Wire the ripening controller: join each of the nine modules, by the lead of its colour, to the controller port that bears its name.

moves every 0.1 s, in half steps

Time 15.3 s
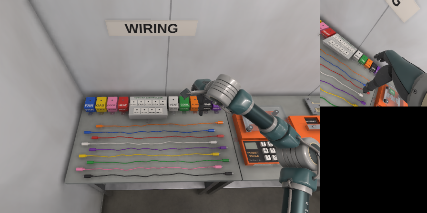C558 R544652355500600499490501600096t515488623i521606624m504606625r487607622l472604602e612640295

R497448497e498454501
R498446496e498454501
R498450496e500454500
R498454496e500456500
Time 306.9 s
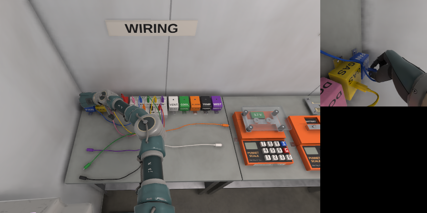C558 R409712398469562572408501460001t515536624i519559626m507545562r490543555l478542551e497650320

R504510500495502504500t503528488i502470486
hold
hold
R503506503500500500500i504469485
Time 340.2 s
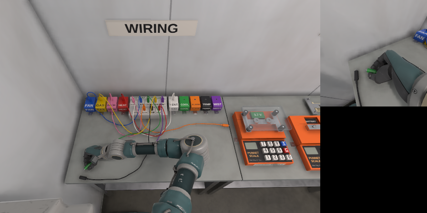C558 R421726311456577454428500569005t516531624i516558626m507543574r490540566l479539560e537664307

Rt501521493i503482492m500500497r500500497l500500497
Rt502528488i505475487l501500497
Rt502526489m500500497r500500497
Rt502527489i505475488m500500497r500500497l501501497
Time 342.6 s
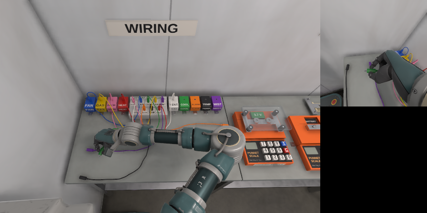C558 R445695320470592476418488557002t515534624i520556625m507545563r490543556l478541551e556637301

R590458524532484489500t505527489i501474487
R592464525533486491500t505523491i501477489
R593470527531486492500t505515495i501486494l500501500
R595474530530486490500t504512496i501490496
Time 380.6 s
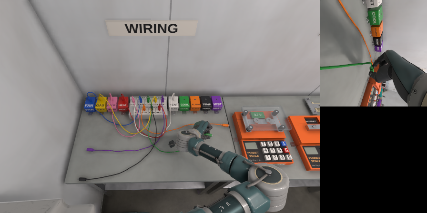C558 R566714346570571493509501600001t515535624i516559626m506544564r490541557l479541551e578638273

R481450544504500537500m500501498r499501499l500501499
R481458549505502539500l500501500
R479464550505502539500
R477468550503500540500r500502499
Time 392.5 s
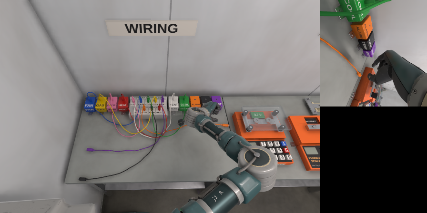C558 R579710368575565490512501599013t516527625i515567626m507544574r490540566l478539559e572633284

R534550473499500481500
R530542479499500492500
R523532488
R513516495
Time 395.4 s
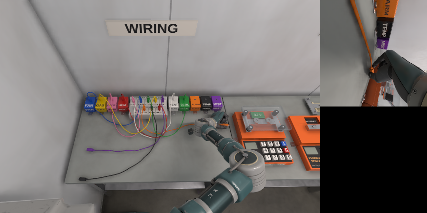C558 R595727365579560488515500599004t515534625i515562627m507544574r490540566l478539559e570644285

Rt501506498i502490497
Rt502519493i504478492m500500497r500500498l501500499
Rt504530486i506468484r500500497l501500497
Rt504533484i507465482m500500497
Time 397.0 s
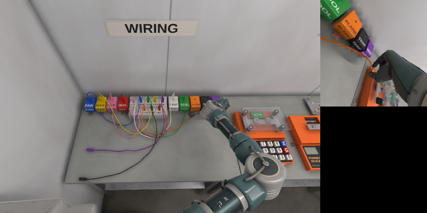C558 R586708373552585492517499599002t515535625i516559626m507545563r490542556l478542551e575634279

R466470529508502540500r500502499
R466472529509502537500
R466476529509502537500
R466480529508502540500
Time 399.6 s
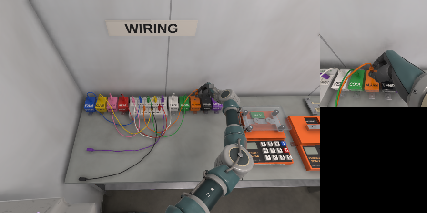C558 R558705402441579516525499597002t515535625i516559626m507545563r490543555l478542550e563651292

hold
R498506494
R498514494
R498518494
R497516497
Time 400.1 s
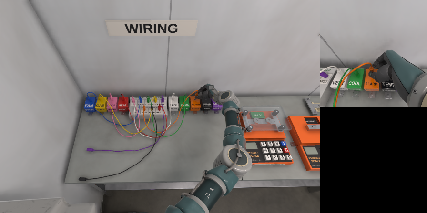C558 R558708401441579516525499597002t515535625i516559626m507545563r490543555l478542550e562653292

R497514497
R497510497
R498508494
R498508494
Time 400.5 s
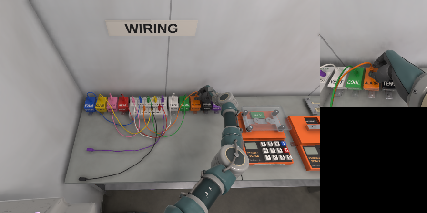C558 R558711402441579516525499597002t515535625i516559626m507545563r490543555l478542550e561654293

hold
hold
hold
R497502497t503519493i503481492
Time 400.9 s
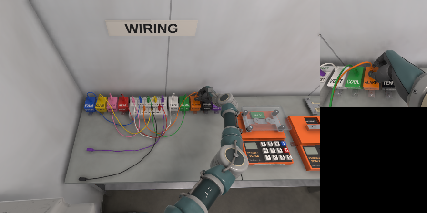C558 R558712401441579516525499597002t516535625i516559626m507545563r490543555l478542550e561655293

R495504498t503522492i503478491
R495506498t503525490i503475489
R497506497t503529487i504472487
R496506495t503532485i506469485
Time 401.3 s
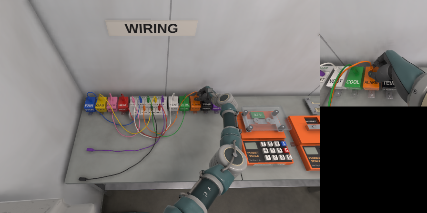C558 R558712402441579516525499597002t517535625i517559626m507545563r490543555l478542550e560655293

Rt504534483i506466482
hold
Rt503533484
hold
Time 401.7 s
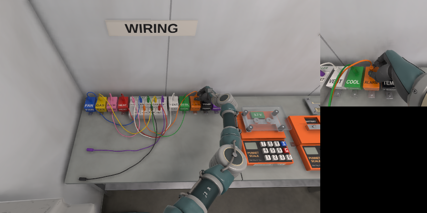C558 R558712402441579516525499597001t517536624i516559626m507545563r490543555l478542550e560655293

R497506493
R497510493
R496514491
R494518492
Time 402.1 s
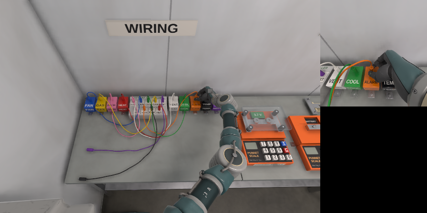C558 R558713402441579517525498597001t517536624i516559626m507545563r490543555l478542550e560656293

R496520491
R496522491
R496518491
R496518491t501532484
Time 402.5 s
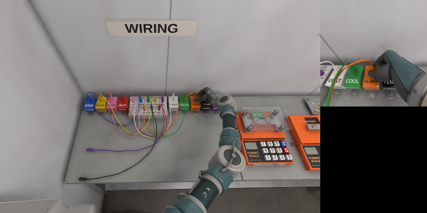C558 R558714401440578517525498597001t518536624i516559626m507545563r490543555l478542550e560657293

hold
hold
R496512491
R495504493
R497498497
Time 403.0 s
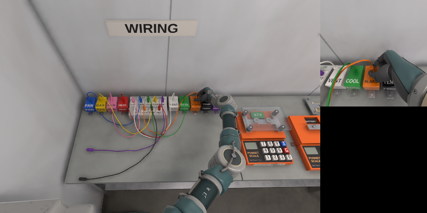C558 R558714401441579517525498597001t517536624i516559626m507545563r490543555l478542550e560657293

R497494497
R497492497
hold
Rt500526489i505472487
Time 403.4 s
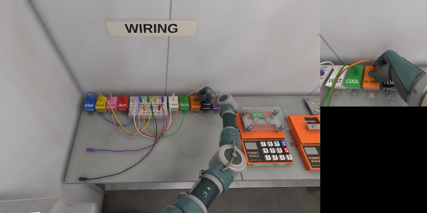C558 R558714402441579516525499597001t516536624i516559626m507545563r490543555l478542550e560656293

Rt499518494i504479492m500500499
Rt499513496i502485495
Rt500505499i499495499m499500500
Rt501500500i499500500m500500501
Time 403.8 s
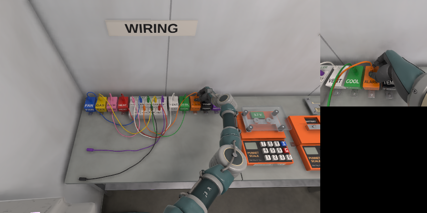C558 R558713402441579516525499597003t515534625i516560626m507545562r490543555l478542550e560656293

Rt502500499i500501499
Rt502499499i500501499
Rt501499499i499502499
Rt500496500i499505500m500499502r500499501l500499501
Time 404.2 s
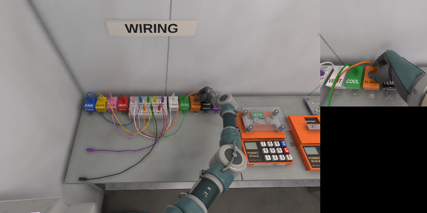C558 R558713402441579516525499597006t516532624i516562626m507545563r490543555l478542550e560656293

R497498497t499493500i499506500m500501504r500499502l501497503
Rt499495500i500504500m500500505r500498506l500499504
Rr500499504l501498504
Rm499497505r500499507l501499505
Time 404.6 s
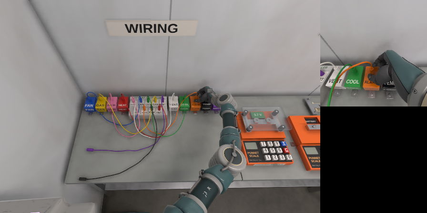C558 R558713402441579516525499597014t515527624i515567626m507545568r490541560l478540555e560656294

Rm499499505r500499505
Ri500499500m500499504r500499503l500501503
Rt500501500r500500502l500500502
R500494496m500500502
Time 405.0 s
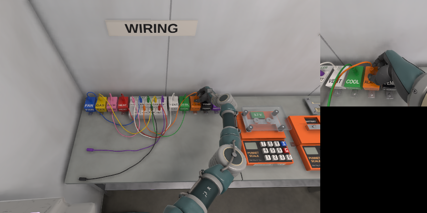C558 R558713402441579516525499597013t515527624i515567626m507543573r490540566l479539559e560656294

R510480492
R521458489e512476497
R533430486
R533410486
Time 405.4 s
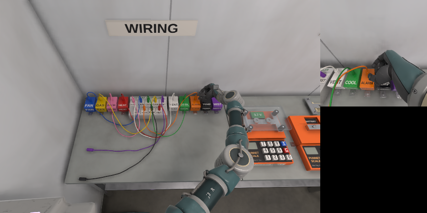C558 R564703400441579516525499597012t515528624i515567626m506543574r490540566l479539560e563651292

R508404484500498500500
R476410479500496500500
R439436467500494500500
R414464453e540470449
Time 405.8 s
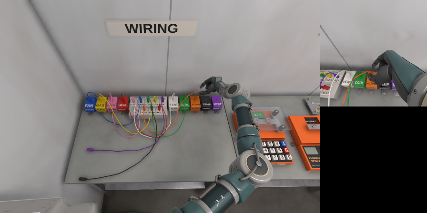C558 R557688395441579514522499597012t515528624i515567626m506543574r490540566l479539560e571643284

R401486443499496503500e535476449
R400492440499496503500e527480456
R401498437500496500500e522486463
R403500436500496500500e518488465
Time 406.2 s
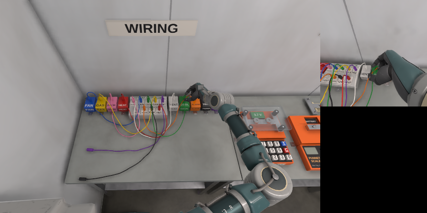C558 R537687383440579513520499598012t515528624i515567626m506543574r490540566l479539560e577637274

R404504434501496502500e515490468
R404506434499496503500e511490478
R404508434498496501500
R405510433500496500500
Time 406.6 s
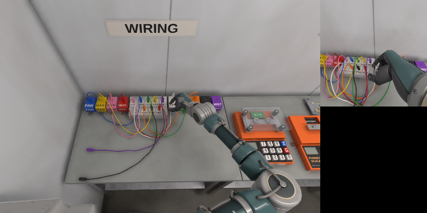C558 R517688369439579511518500598012t515528624i515567626m506543574r490540566l479539560e580635268

R407510430
R408512429499498503500
R410514429499498503500
R410514429500496500500
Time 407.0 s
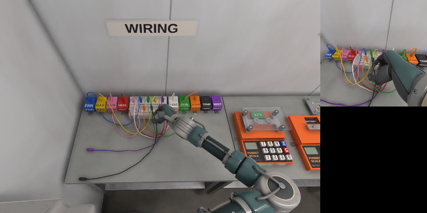C558 R498691355438578510516500599012t515528624i515567626m506543574r490540566l479539560e580637267

R410514429
R410516429500498500500
R410518429499498503500e485524528
R412518428
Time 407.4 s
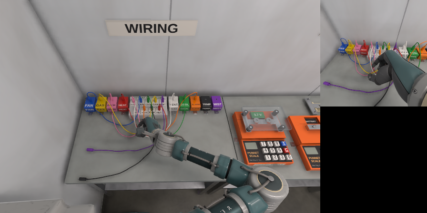C558 R480695340438578509514500599012t515528624i515567626m506543574r490540566l479539560e578643272

R413518425500496500500
R413520425500496500500
R415522425
R415522425500498500500e450554553
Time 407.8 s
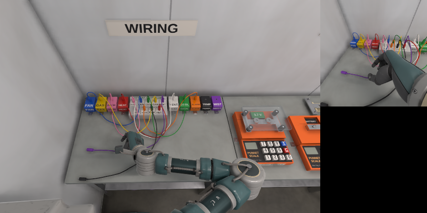C558 R462699325437578508512500599012t515528624i515567626m506543574r490540566l479539560e571653281

R415524425500496500500e440558553
R415526425e430568550
R416528422498498501500e422578543
R419530423500498500500e415580535
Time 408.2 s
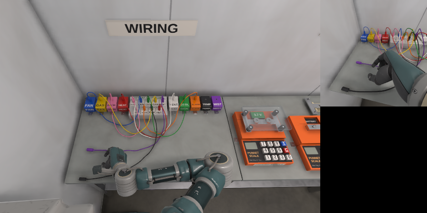C558 R444704309437577506510501599012t515528624i515567626m506543574r490540566l479539560e556667292

R422534426500496500500e411578521
R426536431e413574510
R435536442500496500500e425562501
R447536455e442548496
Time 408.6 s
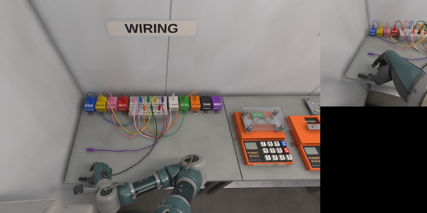C558 R430712296437577505508500600012t515528624i515567626m506543574r490540566l479539560e537683295

R464532471e463532494
R476526484
R489516494
R494504496
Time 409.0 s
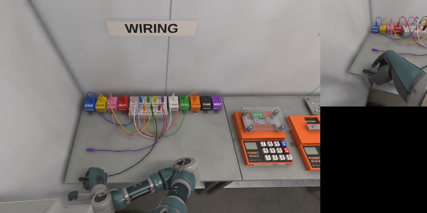C558 R426716293437577504507500600012t515528624i515567626m506543574r490540566l479539560e531688294

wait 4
R500502500
R500504500
hold
hold
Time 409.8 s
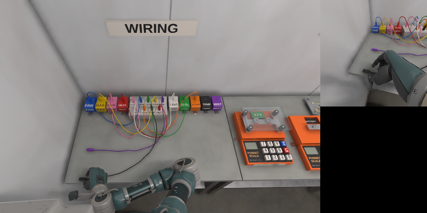C558 R426717293437577504508500600012t515528624i515567626m506543574r490540566l479539560e531688294

hold
R483512507
R471526514500498500500
R465536514e480508504
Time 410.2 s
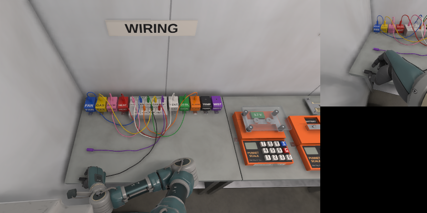C558 R422720296437577504507500600012t515528624i515567626m506543574r490540566l479539560e529689294

R471540508501498502500e483508501
R479536502
R489528500500500500500
R495514498
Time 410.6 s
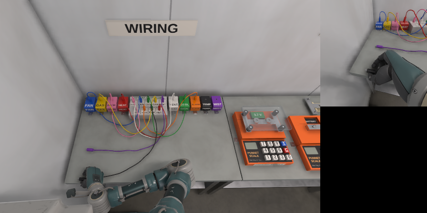C558 R419726297436577504506500600012t515528624i516566625m506543574r490540566l479539560e526691293

R497508497
hold
Ri499501500
Rt500501500i499498500
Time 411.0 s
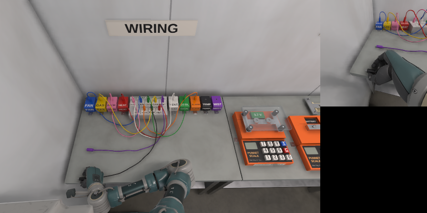C558 R419726297436577504506500600012t515528624i516565625m506543574r490540566l479539560e526691293

R498504494t500504500i500496500
R500502494
R500502494t500504500i500494500
Rt500499500i500494500
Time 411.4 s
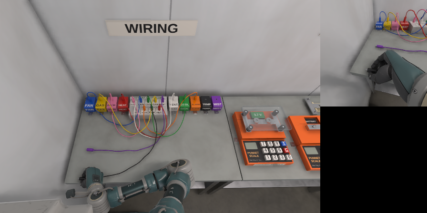C558 R419726296436577504506500600007t515531624i516562626m506543574r490540566l479539560e526691293

Ri500494500
Ri500493500
R498502496i501493499
Ri501493499
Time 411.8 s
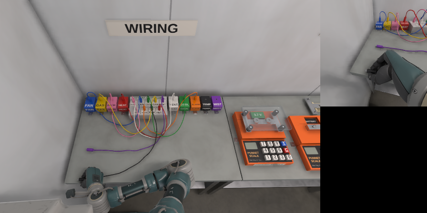C558 R419726296436577504506500600006t515528624i516555626m506543574r490540566l479539560e526691293

Rt501512497i502488495m500500499r500500499l500501499
Rt502523493i503480491m500500497r500500497l501500497
Rt503531488i505474486l501500497
Rt502522493i502481491m500500497r500500497l501501497
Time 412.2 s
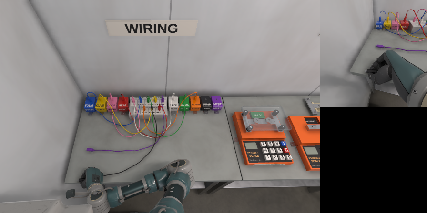C558 R419726296436577504506500600003t514531624i518554626m506543571r490540563l479539557e526691293

Rt502513496i500489495m500500497r500500497l501501497
R500498500t503515496i501486494m500500497r500500497
R498492501t503513496i500488495m500500497r500500497l500500498
R498486505m500500497r500500497l500500498
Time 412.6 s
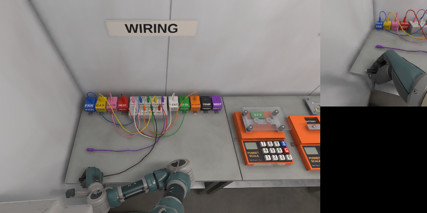C558 R419725296436577503506501600003t515530624i516555626m506543568r490540560l479540554e526691293

R497480510m500500497l500500498
R497484510m500500497r500501498l500501498
hold
R497498499m500501498r499501499
hold
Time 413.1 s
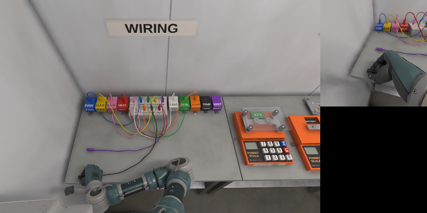C558 R419723298436577504506501600004t515530624i516555626m506544564r490541557l479541551e526690294

R500498500r500501499l500501499
R512492508e516484508
R528482516e535472512
R553476524503494497500m500501499r499501499e562456509
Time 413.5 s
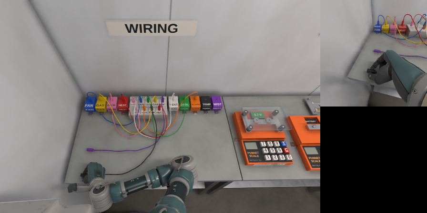C558 R423720300436577503506500600004t516530624i516555626m506544563r490542556l478542551e529687296

R577476525507488491500e588438503
R592476525511482485500e602422497
R597478521513478479500e603412488
R597480521512476478500e602408475
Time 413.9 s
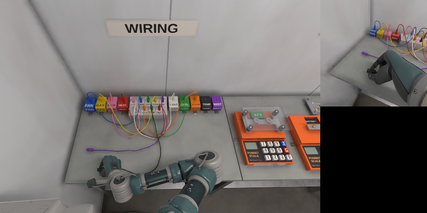C558 R443716306446584502492493599005t516530624i516555626m506545563r490543556l478542551e549672295

R595480520514476477500e598406464
R594482518515474479500e594408449
R595482515515474479500e586412435
R595484515514474477500e577418425
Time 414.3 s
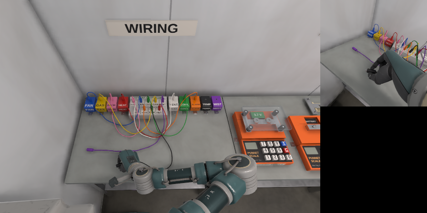C558 R464712309459591502472485595005t516530624i516555626m506545563r490543556l478542551e568653285

R591484517514474477500e565422421
R589486516514474477500
R588486514516474476500
R585488513515474474500
